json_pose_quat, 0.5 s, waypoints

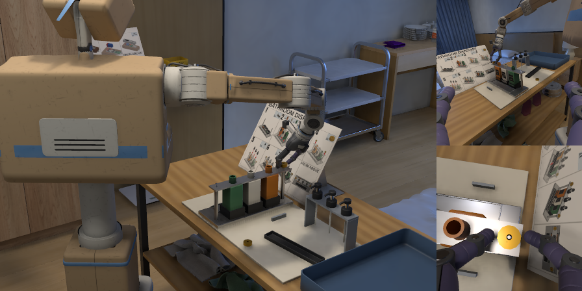R 399 -566 982, 39 35 -85, 66 -75 -1, 34, tips 0 -26 146, 0 25 147. L 364 151 1161, -13 -99 -7, -99 14 -7, 126, tips 0 75 146, 0 -74 147. Base. Camera -1429 -368 1784, 93 2 -37, 2 -100 0
{"right": {"position": [0.399, -0.566, 0.982], "rotation": [0.097, -0.902, -0.338, -0.251], "gripper": 0.034, "thumb": [0.000, -0.026, 0.146], "index": [0.000, 0.025, 0.147]}, "left": {"position": [0.364, 0.151, 1.161], "rotation": [0.498, 0.463, -0.567, 0.465], "gripper": 0.126, "thumb": [0.000, 0.075, 0.146], "index": [0.000, -0.074, 0.147]}, "base": [0.000, 0.000, 0.000]}

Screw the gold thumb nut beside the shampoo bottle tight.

{"right": {"position": [0.401, -0.564, 0.979], "rotation": [0.010, -0.935, -0.353, -0.025], "gripper": 0.035}, "left": {"position": [0.364, 0.152, 1.161], "rotation": [0.499, 0.462, -0.566, 0.466]}}
